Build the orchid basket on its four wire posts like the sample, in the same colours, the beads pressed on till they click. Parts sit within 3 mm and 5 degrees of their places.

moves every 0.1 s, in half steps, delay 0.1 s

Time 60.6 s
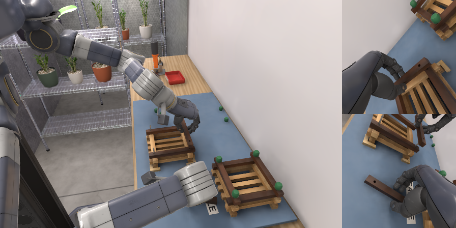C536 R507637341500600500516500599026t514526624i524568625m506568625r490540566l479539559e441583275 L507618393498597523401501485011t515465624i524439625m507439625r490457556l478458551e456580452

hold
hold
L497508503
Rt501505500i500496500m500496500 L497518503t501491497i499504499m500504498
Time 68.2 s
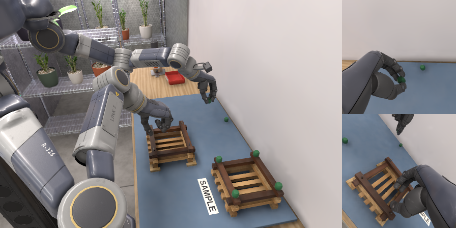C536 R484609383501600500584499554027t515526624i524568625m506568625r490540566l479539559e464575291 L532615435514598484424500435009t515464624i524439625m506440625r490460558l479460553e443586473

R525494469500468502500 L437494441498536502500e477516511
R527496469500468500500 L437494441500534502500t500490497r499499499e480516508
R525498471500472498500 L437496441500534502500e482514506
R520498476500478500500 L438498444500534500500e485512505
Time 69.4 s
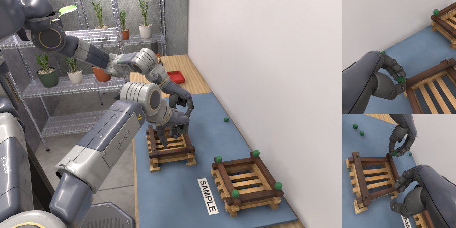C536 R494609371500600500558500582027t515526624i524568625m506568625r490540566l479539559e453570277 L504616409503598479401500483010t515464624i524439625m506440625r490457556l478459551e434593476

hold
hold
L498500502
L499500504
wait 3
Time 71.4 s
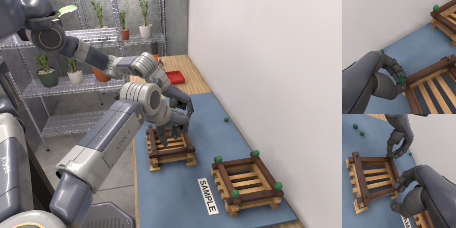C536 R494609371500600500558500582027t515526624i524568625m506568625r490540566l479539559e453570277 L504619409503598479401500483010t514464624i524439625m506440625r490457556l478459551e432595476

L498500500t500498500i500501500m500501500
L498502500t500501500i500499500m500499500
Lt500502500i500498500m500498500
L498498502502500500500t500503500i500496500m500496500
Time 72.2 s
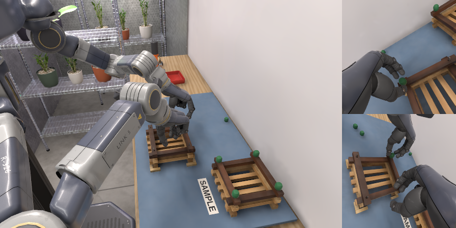C536 R494609371500600500558500582027t515526624i524568625m506568625r490540566l479539559e453570277 L504617409503599484401500483023t515472625i525433625m506433625r490458557l478459552e435593475

L516480499518500504500m501500500r500501503l500501503
L526492504518500502500r500500502l500500502e540464484
L524498503514500501500
L516502503508500502500r500500502l501500502
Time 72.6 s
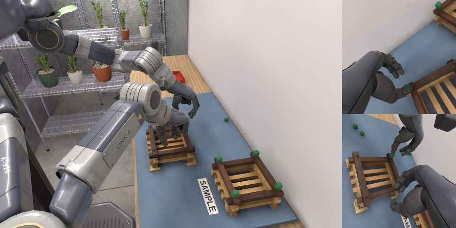C536 R494609371500600500558500582027t515526624i524568625m506568625r490540566l479539559e453570277 L509614410501600497401500483026t515474625i524432625m507433625r490459562l478460556e443586472

R498498502 L506504501r500500502
L498506502r500500502l501500502
L496512501r500500502
L498516502
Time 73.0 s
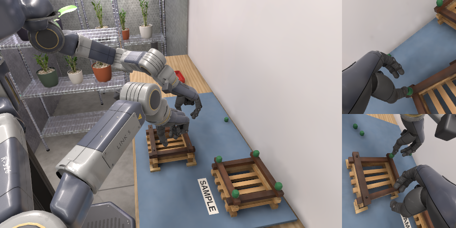C536 R494608371500600500558500582027t515526624i524568625m506568625r490540566l479539559e453570277 L510615410500600500401500483027t515474625i524432625m507433625r490459564l479461558e445585471

L498522502r500501501l500500501
L500528502
L499530504
L499534504
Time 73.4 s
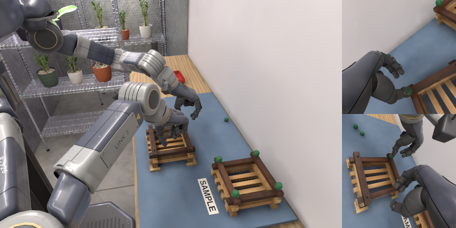C536 R493608371500600500558500582027t515526624i524568625m506568625r490540566l479539559e453570277 L510616409500600499401500483027t514474624i524432625m507433625r490460566l479461560e445586471

hold
L499534504
hold
hold
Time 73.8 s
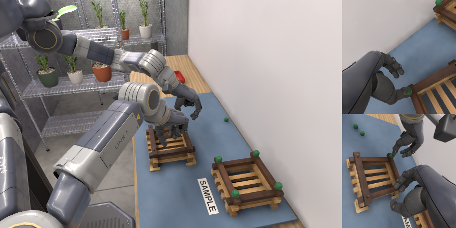C536 R493608371500600500558500582027t515526624i524568625m506568625r490540566l479539559e453570277 L510616409499600499401499483027t514475624i524432625m507433625r490460566l479461560e445586471

L497522503t502499501
L497508503
L499494504
L497482503e503488507
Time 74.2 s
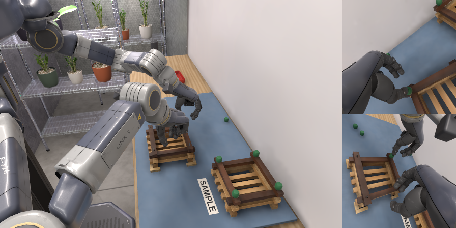C536 R494609371500600500558500582027t515526624i524568625m506568625r490540566l479539559e453570277 L510616410498600499401498483027t515475625i524432625m507433625r490460566l479461560e445586471

L496470511501508496500
L495468522501516496500
L499476541500526498500t499500500
L504484556500534500500
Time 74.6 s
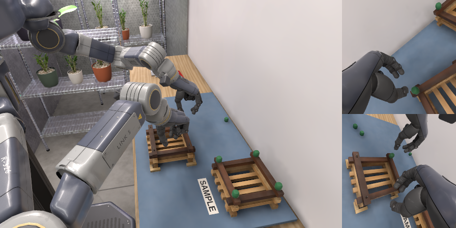C536 R493608371500600500558500582027t515526624i524568625m506568625r490540566l479539559e453570277 L510610413500600500400500492026t516474625i524432625m507433625r490460566l479461560e444583474

L505490564500536500500
L505492564498536500500e456494550
L503494564498536500500e458492544
L503494564500536500500e461494537
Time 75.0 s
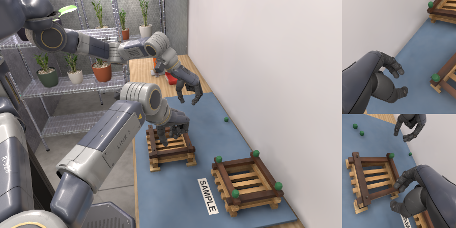C536 R494609372500600500558500582027t515526624i524568625m506568625r490540566l479539559e453570277 L512608427500600500402500519026t515474625i524432625m507433625r490460566l479461560e435582485

L503496564500536500500e467494528
L503498564500536500500e473494523
L505498564500536498500e477492520
L503498562500538500500
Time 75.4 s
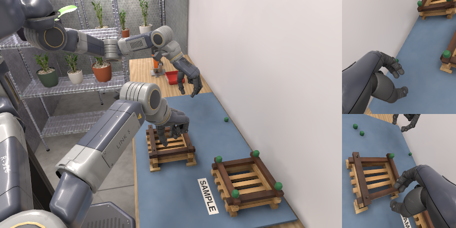C536 R494608371500600500558500582027t515526624i524568625m506568625r490540566l479539559e453570277 L513608441500600500410500544026t515474625i524432625m507433625r490460566l479461560e428581492

L503498562500538500500
L503500562500536500500
L502500556500534500500
L502498547500530500500
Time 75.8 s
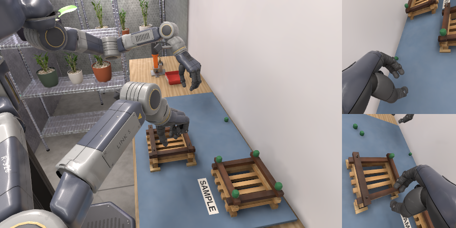C536 R494608372500600500558500582027t515526624i524568625m506568625r490540566l479539559e453570277 L514608455499600499426500567026t515474625i524432625m507433625r490460566l479461560e425579494

L501502535500520498500
L500504520500512498500
L498502510502506500500
hold
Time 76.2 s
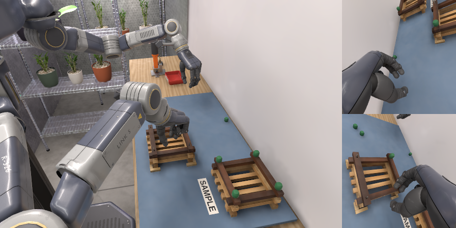C536 R494608372500600500558500582027t515526624i524568625m506568625r490540566l479539559e453570277 L514608461500600499436501577026t515474625i524432625m507433625r490460566l479461560e426577494

hold
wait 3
L497500497
hold
hold
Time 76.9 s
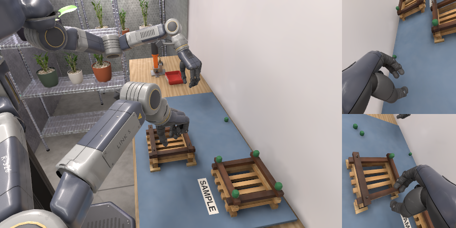C536 R494608372500600500558500582027t515526624i524568625m506568625r490540566l479539559e453570277 L514608461500600500436500577026t515474625i524432625m507433625r490460566l479461560e427577494

hold
R496496511
R492494527
R486496554
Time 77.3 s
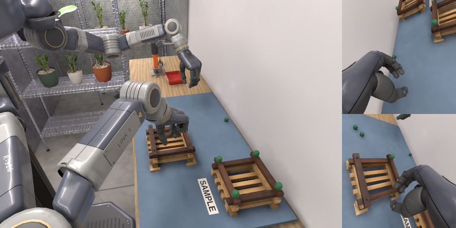C536 R493608373500600500558500582027t515526624i524568625m506568625r490540566l479539559e454570277 L514608461500600500436500577026t515474625i524432625m507433625r490460566l479461560e427577494

R483498578e561494560
R480500594e568492576
R477500599e565496588
R476500601e559500597
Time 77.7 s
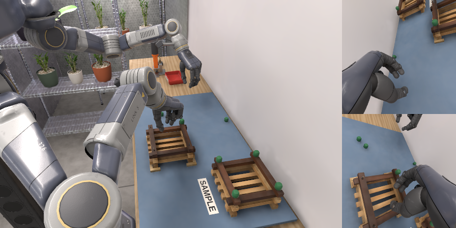C536 R490608391500600500558500582027t515526624i524568625m506568625r490540566l479539559e466569289 L514608461500600500436500577026t515474625i524432625m507433625r490460566l479461560e427577494

R477502599e550500601
R477504599e539502603
R477506599e531500605
R477510599e522498605
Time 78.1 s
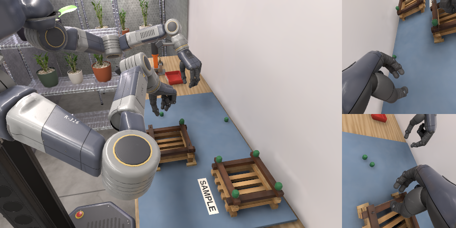C536 R485609413500600500558500582027t515526624i524568625m506568625r490540566l479539559e477568311 L514608461500600500436500577026t515474625i524432625m507433625r490460566l479461560e427577494

R478514600e513500603
R479520598e503504601
R477526595e495506597
R479536590e489510590
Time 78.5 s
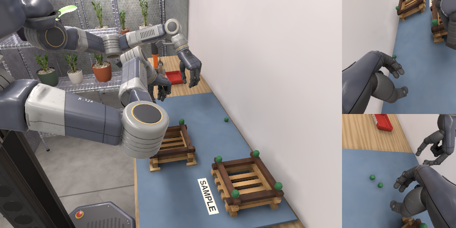C536 R481613436500600500558501582027t515526624i524568625m506568625r490540566l479539559e480568334 L514609462500600500436500577026t515474625i524432625m507433625r490460566l479461560e427577494

R481546580e483514580
R485554560
R490556539
R496548518
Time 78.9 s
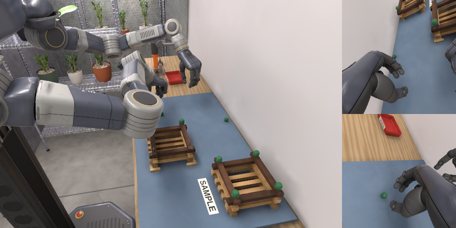C536 R477624452500600499558501582027t515526624i524568625m506568625r490540566l479539559e477571351 L514609462500600500436500577026t515474625i524432625m507433625r490460566l479461560e427577494

R497534503
R498516498
R498504498500500500500
hold
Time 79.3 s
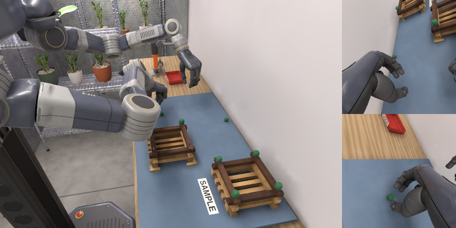C536 R477630454500600500558500582027t515526624i524568625m506568625r490540566l479539559e475575354 L514609461500600500436500577026t515474625i524432625m507433625r490460566l479461560e427577494

hold
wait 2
R499498496
hold
R497498495
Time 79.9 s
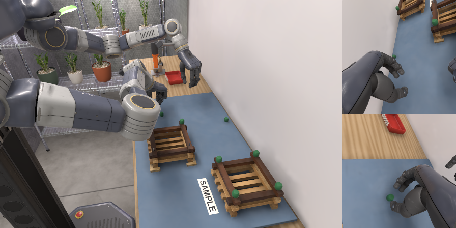C536 R477630454500600500558500582027t515526624i524568625m506568625r490540566l479539559e475575354 L514609462500600500436500577026t515474625i524432625m507433625r490460566l479461560e427577494

hold
hold
hold
R498512498
